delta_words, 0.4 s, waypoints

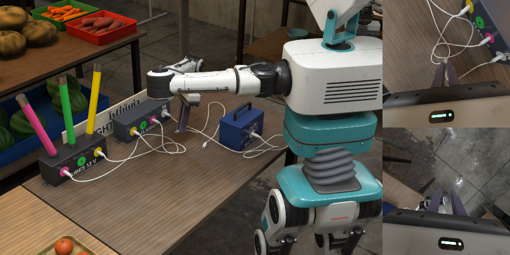R 668 836 1820, 0 100 0, 98 0 -19, 30. L -38 998 1558, -17 98 -14, -38 6 92, 11. Base. Camera 1068, 0 54 84, 100 0 0

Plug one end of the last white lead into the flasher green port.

R right 0 ccw 1 L left 49 up 8 away 10 tipaway 2 cw 36 tipleft 1 close 10 B500500500
